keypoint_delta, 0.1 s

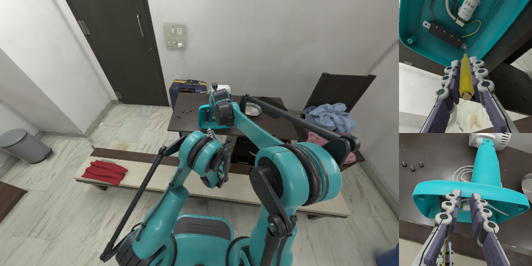R 94 544 679, 2 70 71, 100 -1 -2, 17. L 72 700 593, -20 19 96, 68 73 -1, 14. Camera 766, 0 77 64, 100 0 0

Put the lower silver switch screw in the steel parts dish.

R488538484493511488493511490 L500500501491490501510511501
